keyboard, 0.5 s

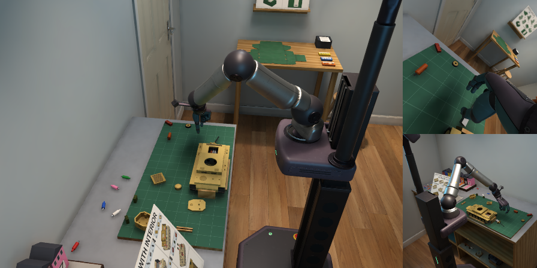R -9 892 1312, 3 100 -5, 13 4 99, 43, tips 14 18 124, 24 75 125, 6 76 125, -10 40 66, -21 39 59. Base. Camera 1010, 0 58 82, 100 0 0

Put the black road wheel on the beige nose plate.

> a32 f8 w105 i1 j1 x1
